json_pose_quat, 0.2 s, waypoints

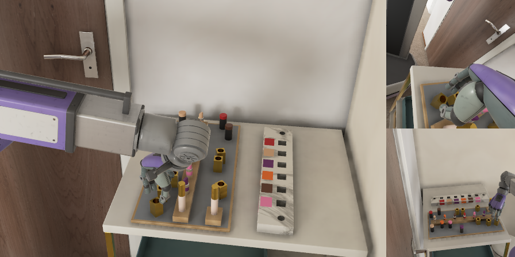R 485 216 891, 0 0 -100, -87 50 0, 32, tips 15 24 122, 24 71 123, 6 71 123, -9 32 78, -18 32 70. Base. Camera 874 -530 1619, -31 77 -55, 93 37 0
{"arm": {"position": [0.485, 0.216, 0.891], "rotation": [0.001, 0.500, -0.866, 0.001], "gripper": 0.032, "thumb": [0.015, 0.024, 0.122], "index": [0.024, 0.071, 0.123], "middle": [0.006, 0.071, 0.123], "ring": [-0.009, 0.032, 0.078], "little": [-0.018, 0.032, 0.070]}, "base": [0.000, 0.000, 0.000]}

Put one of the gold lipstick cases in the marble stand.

{"arm": {"position": [0.483, 0.216, 0.876], "gripper": 0.024, "thumb": [0.015, 0.029, 0.122], "index": [0.024, 0.068, 0.123], "middle": [0.006, 0.066, 0.123], "little": [-0.018, 0.032, 0.071]}, "base": [0.000, 0.001, 0.001]}
